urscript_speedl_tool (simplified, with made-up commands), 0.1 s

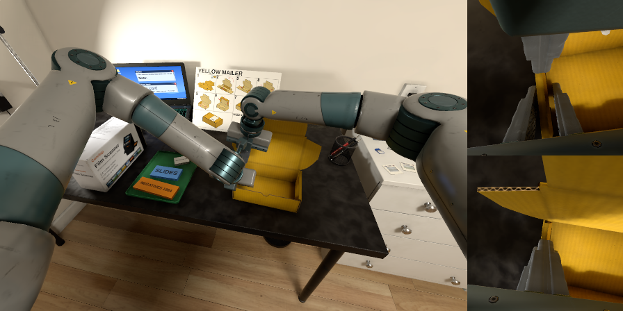R 30 482 517, -12 98 13, 95 15 -26, 0. L 18 533 489, 14 82 56, 96 2 -27, 24. Base. Head 12 40. Camera 560, 0 64 77, 100 0 0

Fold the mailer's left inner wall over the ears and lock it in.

right: speedl(in_tool([0.041, 0.136, -0.166, -0.18, -0.03, 0.88]), a=5)
right: rq_move(255)
left: speedl(in_tool([0.002, -0.006, -0.191, 0.01, -0.02, -0.04]), a=5)
left: rq_move(208)
set_base([0.000, 0.000, 0.00])
set_head([0.00, 0.00])
